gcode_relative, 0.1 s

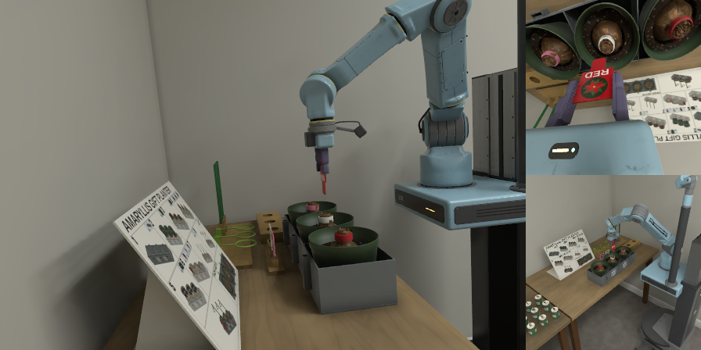R 486 196 261, 1 0 -100, -1 100 0, 49. Base. Camera 684 1058 369, -5 -99 -12, -99 6 -9

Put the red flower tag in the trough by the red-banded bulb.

G91 G1 X-11.5 Y19.7 Z4.1 A0.0 B0.0 C0.0 S44.5
